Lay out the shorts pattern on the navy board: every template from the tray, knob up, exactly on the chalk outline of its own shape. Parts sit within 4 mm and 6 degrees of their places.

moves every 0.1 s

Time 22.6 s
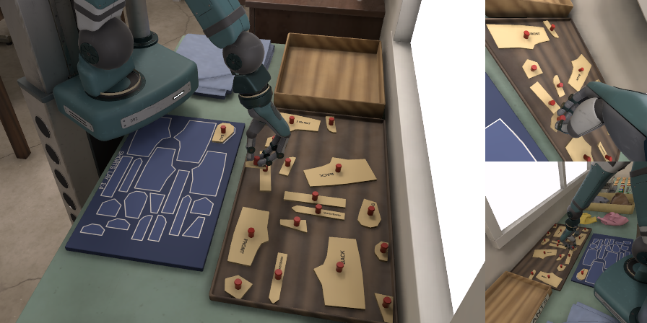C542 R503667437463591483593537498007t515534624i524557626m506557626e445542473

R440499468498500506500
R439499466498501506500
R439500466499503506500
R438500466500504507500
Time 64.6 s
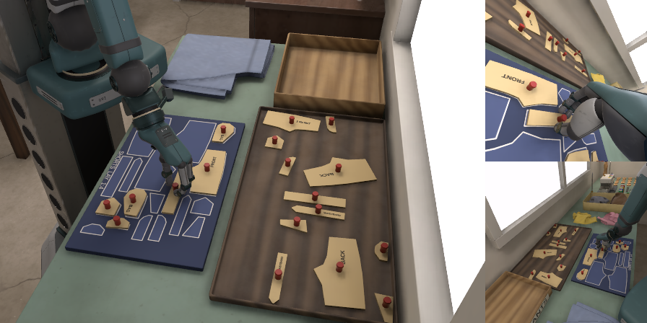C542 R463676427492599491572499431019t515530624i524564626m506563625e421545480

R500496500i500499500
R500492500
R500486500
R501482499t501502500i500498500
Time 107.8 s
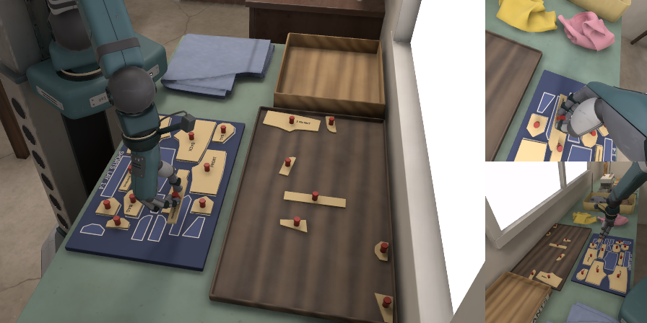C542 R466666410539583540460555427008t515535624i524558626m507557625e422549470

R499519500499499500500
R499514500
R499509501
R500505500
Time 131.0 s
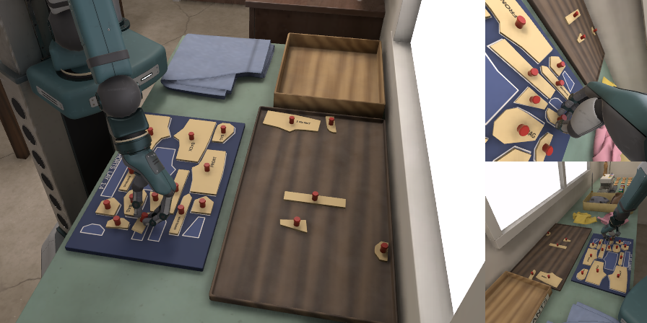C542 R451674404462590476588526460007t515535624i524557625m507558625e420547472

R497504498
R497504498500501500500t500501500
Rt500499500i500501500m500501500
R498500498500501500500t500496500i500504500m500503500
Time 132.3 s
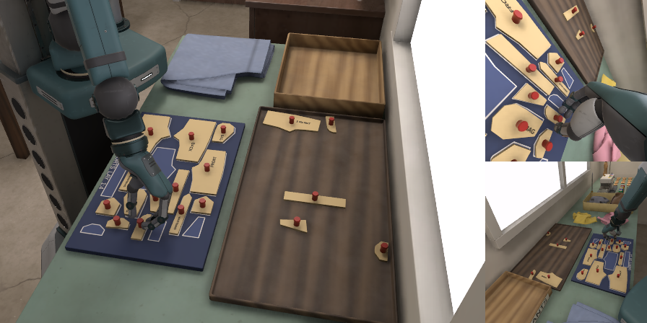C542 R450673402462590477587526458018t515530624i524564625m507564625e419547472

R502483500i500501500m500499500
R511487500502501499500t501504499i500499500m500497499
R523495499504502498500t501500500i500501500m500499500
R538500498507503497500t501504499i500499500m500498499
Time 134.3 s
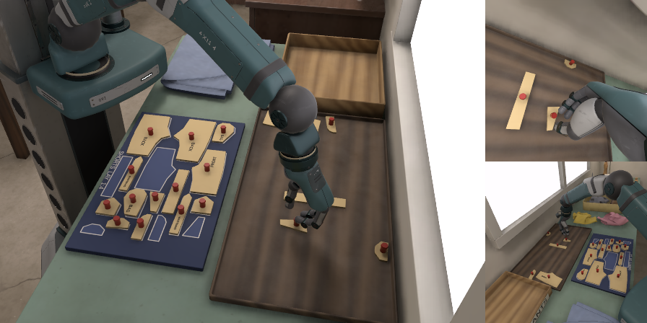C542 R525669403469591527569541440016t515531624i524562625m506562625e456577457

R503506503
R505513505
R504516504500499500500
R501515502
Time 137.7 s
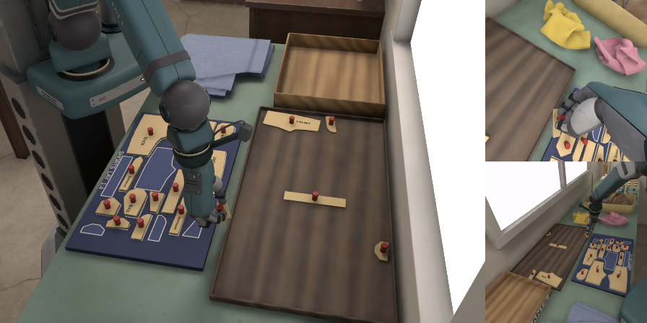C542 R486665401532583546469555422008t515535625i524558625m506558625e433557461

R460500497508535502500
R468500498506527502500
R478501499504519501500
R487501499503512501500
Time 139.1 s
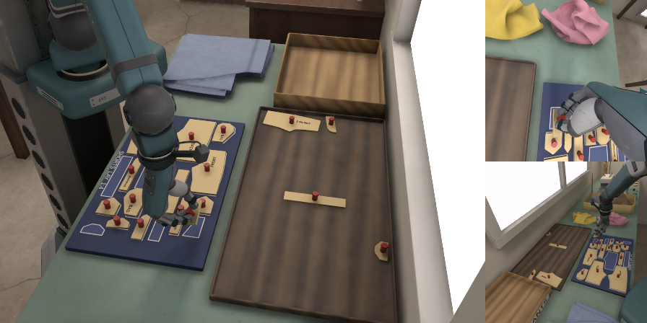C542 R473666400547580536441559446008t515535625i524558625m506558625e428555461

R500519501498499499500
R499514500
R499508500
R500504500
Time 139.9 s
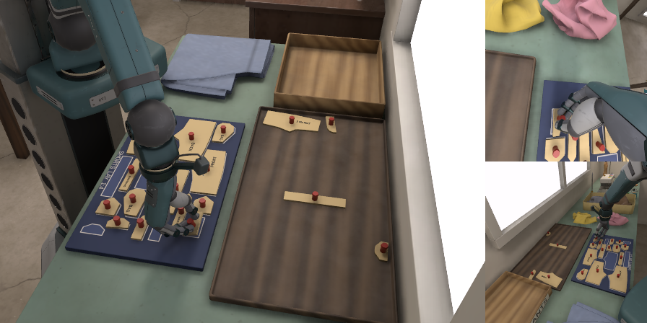C542 R474673400548580535442559444008t515535625i524558625m506558625e429557459

R503502501t500497500i500504500m500504500
R502501501500499500500t500495500i500506500m500506500
Ri500504500
hold
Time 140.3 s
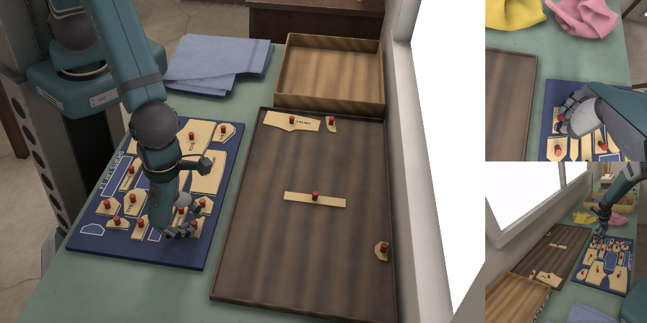C542 R474674401548580536442559444017t515531625i524563625m506562625e430557459

hold
R500500500
R500499500m500503501
R500496500i500501501
R500492500i500501500
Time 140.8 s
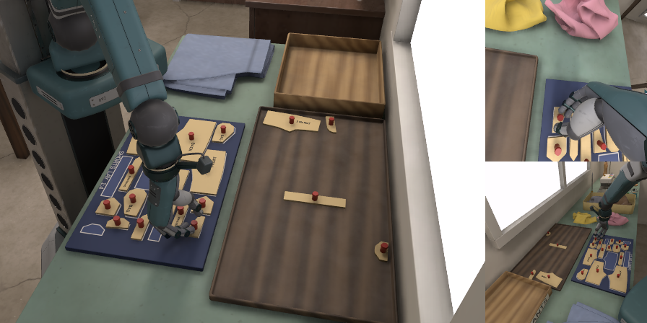C542 R474673401548580536442559444020t515530625i524564626m506565626e429557459

R500486500i500501500m500500499
R502482500m500499500
R509484499498496499500
R518489499496491498500t500494500i500505500m500505500
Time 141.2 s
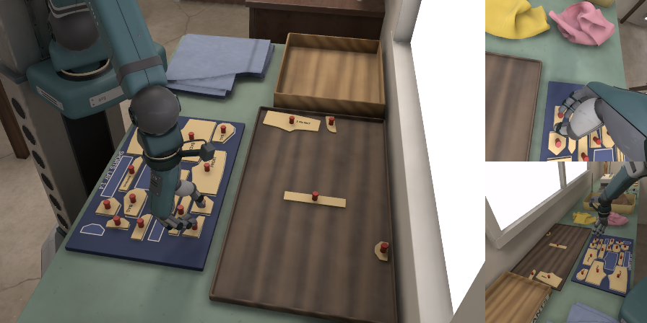C542 R477667400547581536445558440020t515529625i524564625m506565626e428555462

R529493498494486497500t500482500i500517500m500517500
R538496498492483496500t500472500i500527501m500528500
R543498498490480496500t500476499i500524500
R546499498489479496500t500485499m500514499
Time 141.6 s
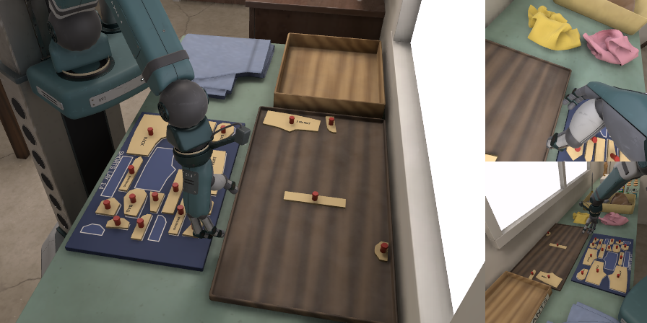C542 R493665399541583538467552422073t515503625i524591626m506591626e433556462

R547500498489480495500
R547500498489480495500
R547500499488480496500
R547501499488481496500
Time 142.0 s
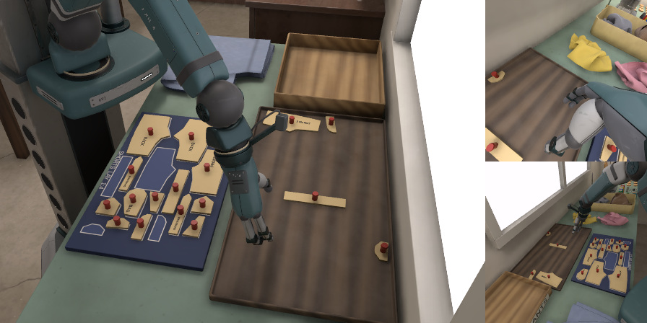C542 R512665398535587535495539408080t515499624i524594625m507594625e441560462

R547501499488482496500
R547502499487482496500
R546503499487483496500
R546503499487483496500
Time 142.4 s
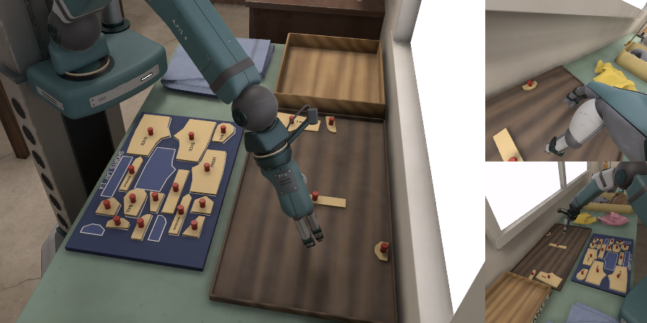C542 R531666397531591528521522405080t515499624i524594625m507594625e449567461

R547503499486484496500
R546504499486484496500
R543505499487485496500
R540505500488487496500
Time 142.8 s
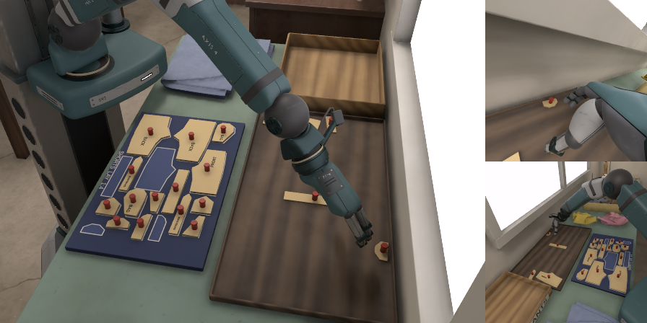C542 R550668396530594517544502410080t515499624i524594625m507594625e457575460

R531505500490490497500
R522505500493493498500
R513504499496496498500
R507503500498498499500
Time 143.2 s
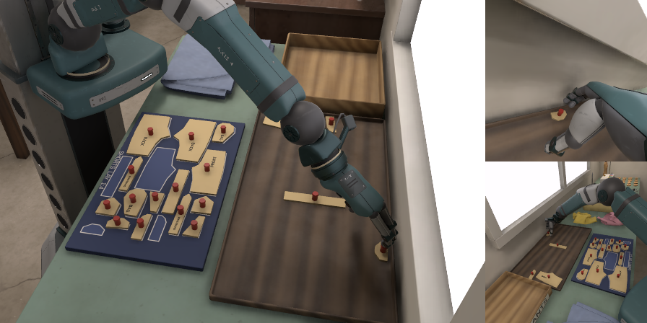C542 R559670396531594511552493415080t515499624i524594625m507594625e462582459

R503502500499499499500
hold
hold
hold
R502505499
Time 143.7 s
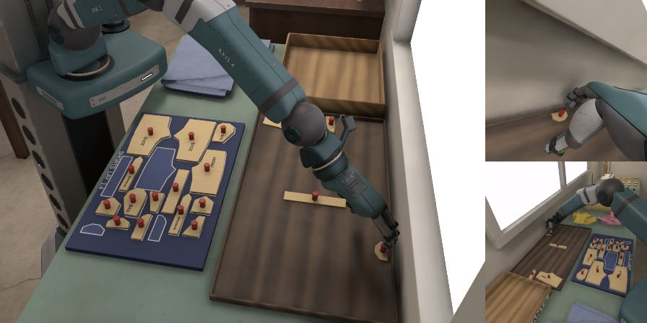C542 R559670396532594511552492415080t515499624i524594625m507594625e462582459

R503511498
R502515499
R501515500
R500512500
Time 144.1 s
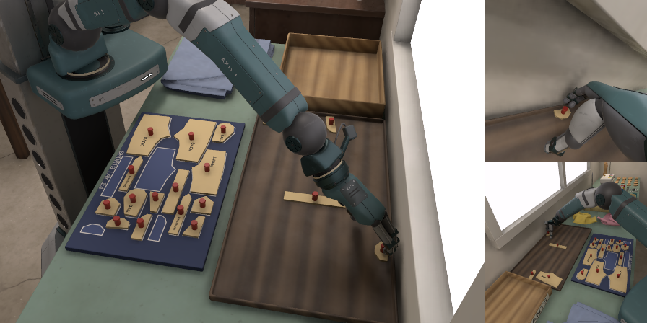C542 R560675395532594511552492415080t515499624i524594625m507594625e464586458

R500509500
R499505503
R497501507500499500500
R496500507
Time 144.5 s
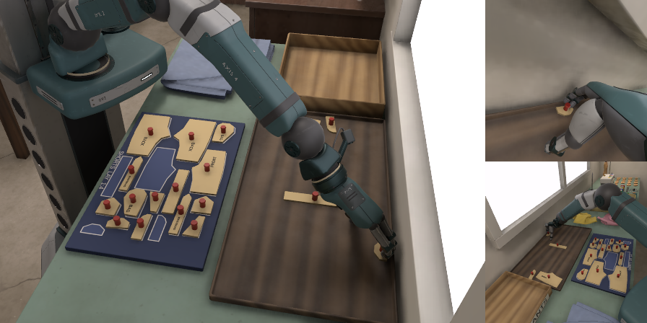C542 R559678397532594511552492415080t515499624i524594625m507595625e464586458

R495500506
R492500507
R487500510
R483500514
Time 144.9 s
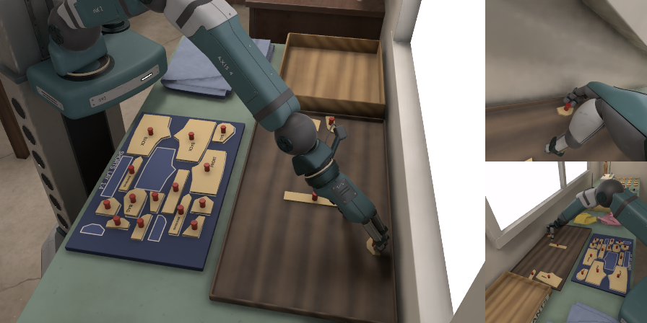C542 R556678400532594511553492415080t515499624i524594625m507595625e463582460

R480500516
R482500515
R485500512
R490500508
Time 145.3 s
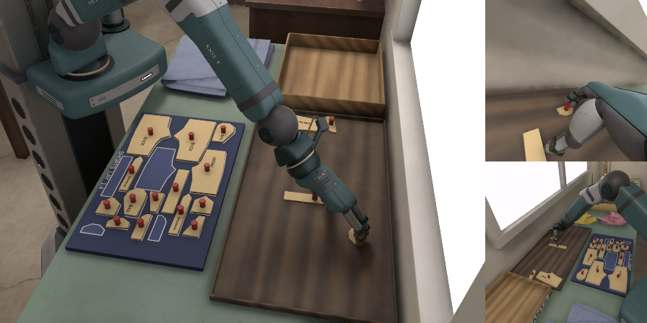C542 R548678406532594511553492415080t515499624i524594625m507595625e459575463

R494500505
R498499502
R501498500
R501495499
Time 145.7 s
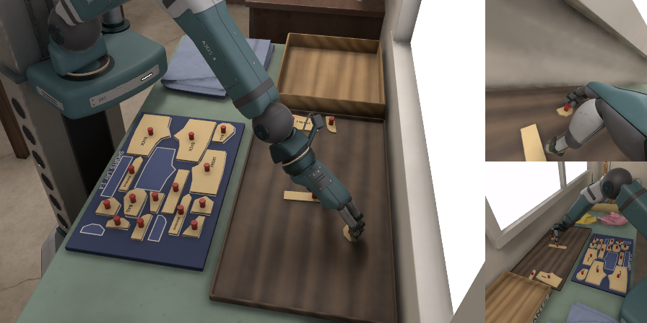C542 R547678407532594511553492415080t515499624i524594625m507595625e458574463

R500491499
R500485499
R500481500t500507500i500494500m500494500
R501483499499498502500t500513500i500488500m500488500
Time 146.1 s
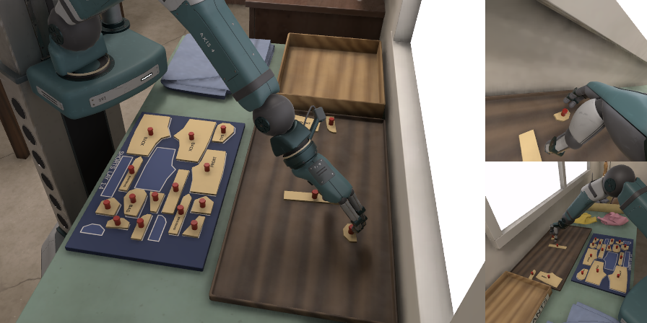C542 R547672407532594511553492415078t515500624i524593625m507593625e457571464

R502487498498496504500t500513500i500488500m500488500
R503493497498494506500t500512500i500488500m500488500
R503498497497493508500t500511500i500488500m500488500
R503500496497491509500t500510500i500488500m500488500
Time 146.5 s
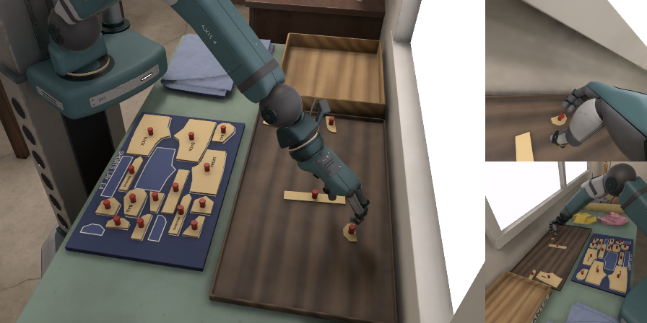C542 R548669406523597510560494420046t515516624i524577626m506578625e457571464

R504500495497490510500t500509500i500488500m500488500
R504499495497490510500t500509500m500489500
R503499495497490509500t500510500i500494500m500495500
R503499495497490509500t500503500i500496500m500496500
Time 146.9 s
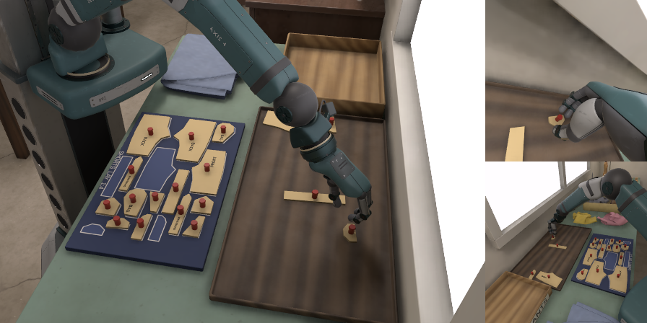C542 R549668404508599508571500430022t515527625i524565626m506564625e459575463

R503500495497489509500t500504500
R504500495497489509500t500502499i499498499
R504500496498489508500t501509498i499495499m500496499
R504500496498489508500t500502500i500499500m500499500
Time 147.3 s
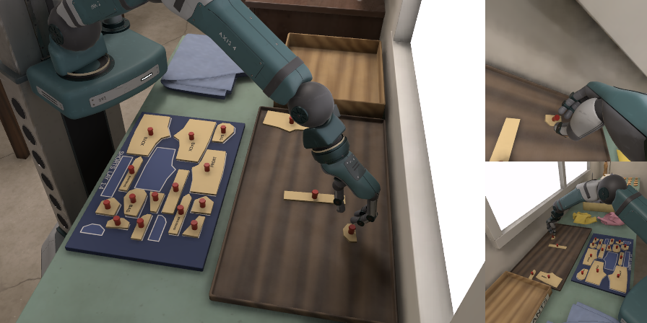C542 R550669402493600504581508442015t515532624i523561625m506562625e462580461

R504501496498489508500t500505499i500497500m500497499
R503501495498489508500t499497501i500502500m500502500
R503500495498489508500i500502500
R503500496499489508500m500502501
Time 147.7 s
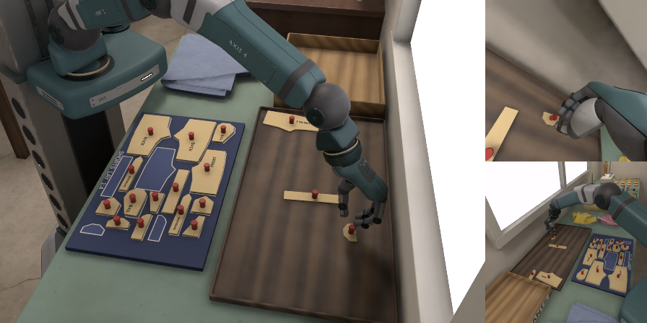C542 R551669399481598499588517456013t515533624i523561625m507562625e465586459

R503501496499490507500
R502501497499492505500
R501500498499494503500
R501500499500497502500
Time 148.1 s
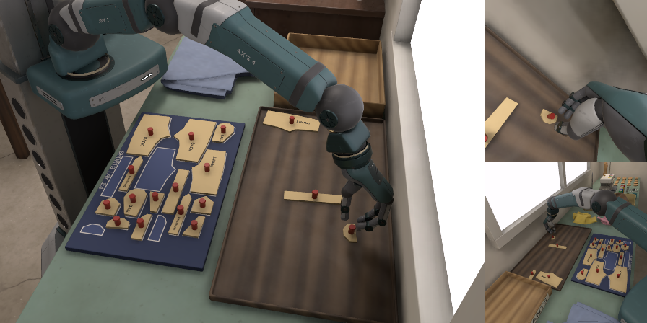C542 R551669398474596495591523466016t515531624i524562625m507563625e467593458

R501501499500499501500
hold
hold
hold
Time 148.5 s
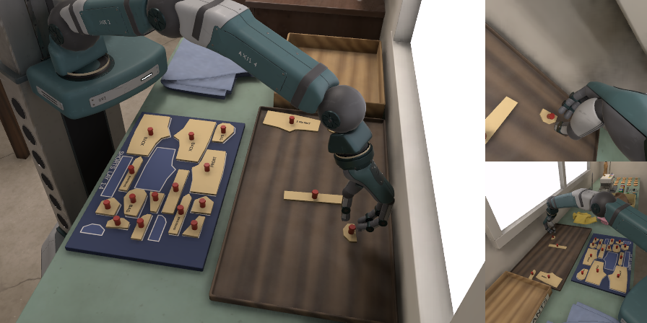C542 R552669398473596495591524467016t515531624i524562625m507562625e468594457

R501505504500499500500
R502512507500498501500
R502516506
R501516502
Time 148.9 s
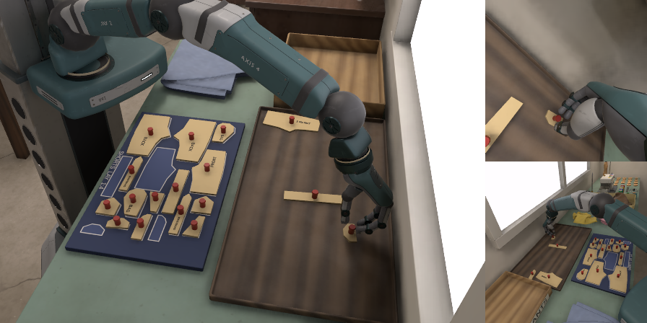C542 R552674400472596494592525469016t515531624i524562625m507562625e468595458

R500512501
R500508500
R501504500
hold
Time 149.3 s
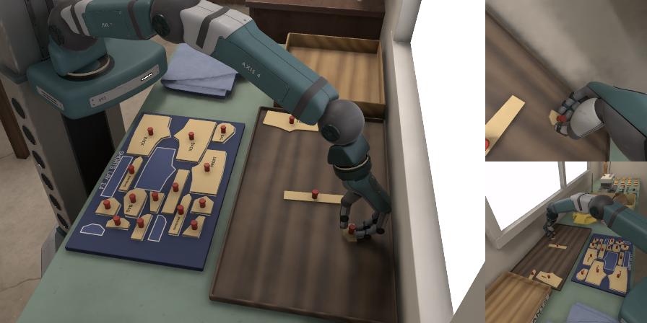C542 R552677400472596494592525469016t515531624i524562625m507562625e469597457

hold
Rt500505500i500496500m500495500
R500500500
Rt500505500i500496500m500494500
Ri500495500m500494500
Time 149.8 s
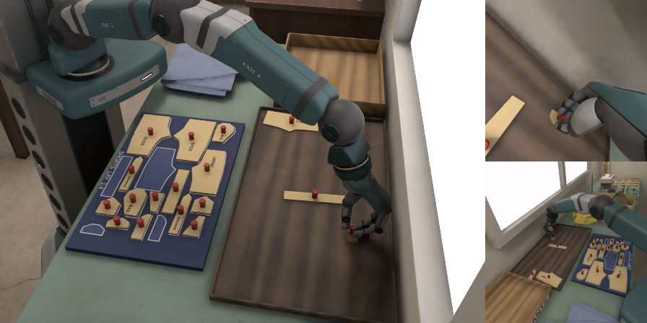C542 R552677400472596494592525469008t515535625i524559625m507558626e469597457

Rt500501500i500499500m500499500
hold
Ri500501499m500501499
hold
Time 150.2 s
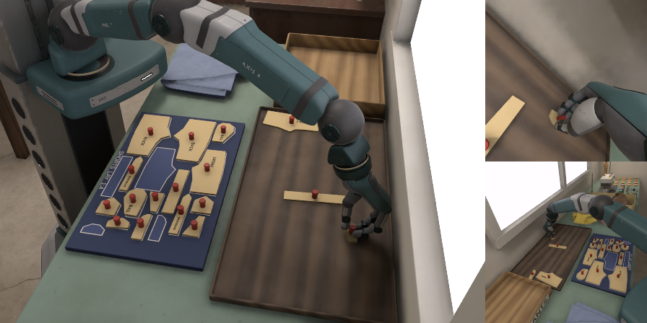C542 R552677400472596494592525469008t515534625i524558625m507557626e469597457

hold
Rt501502499
hold
hold
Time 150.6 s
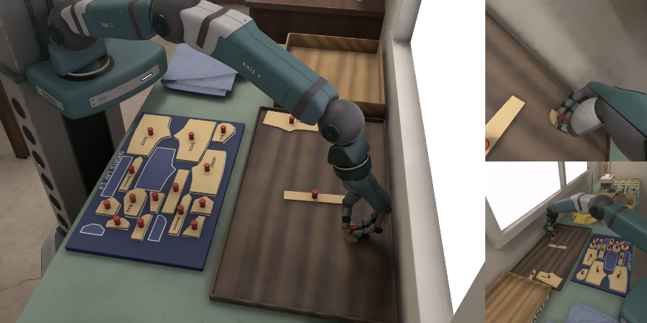C542 R552677400472596494592525469008t515535624i524559625m507558626e469597457

R500496500
R500491500t500501500
R500483500
R498477500
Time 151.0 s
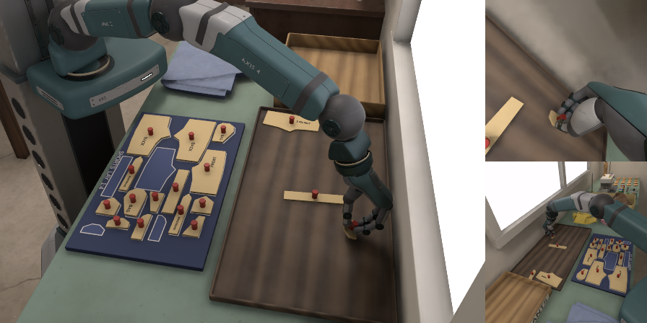C542 R552673400472596494592525469007t515536624i524559625m507558625e469595458

R488476500500504499500
R475479499501508498500
R460488499502512497500
R448496499503515496500
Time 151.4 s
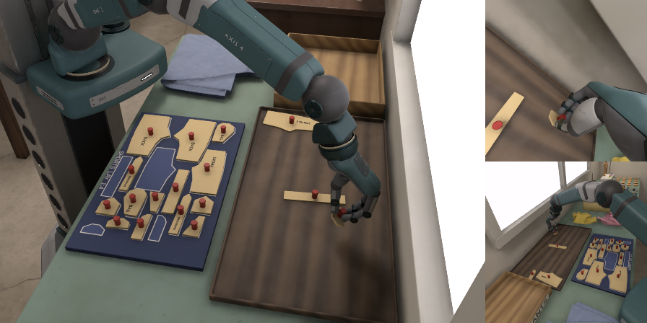C542 R543665400475597498589522460007t515536624i524559625m507558625e461581459

R441500499503518495500
R437500499503520495500
R435500499504520495500
R435500499504521496500
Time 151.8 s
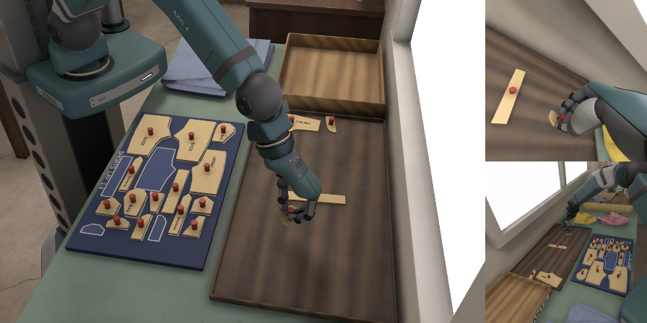C542 R518665400484598508576517438007t515536624i524559625m507558625e446563463

R435500498504521496500
R435499498504522496500
R435499498504522496500
R435500498504523496500
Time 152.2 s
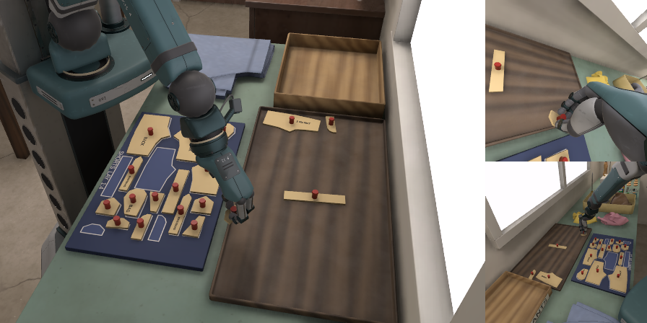C542 R491665400496598517554517417007t515536624i524559625m507558625e432553467

R434500498505524496500
R434499498505525496500
R434499497504525496500
R433500498504525496500
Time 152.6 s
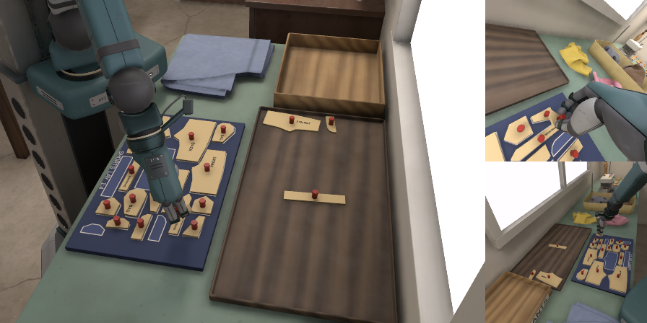C542 R465664400510597522522519404007t515536624i524559625m507558625e420547472

R432500498504526496500
R433500498504527496500
R437499498504526496500
R441500499504525496500
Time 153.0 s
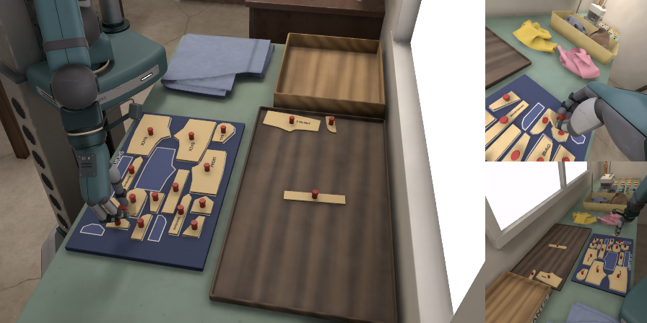C542 R440664400525595520486524404007t515536624i524559625m507558625e411544477

R452501499503520497500
R464502499502514498500
R477502499502508499500
R487502499501504500500
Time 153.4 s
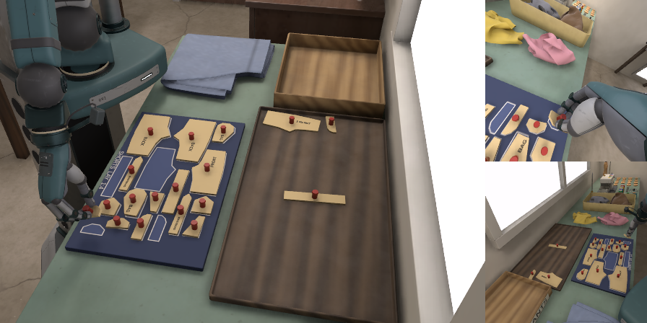C542 R425664400533593517466528410007t515536624i524559625m507558625e406543478

R494501499
hold
hold
R499500499
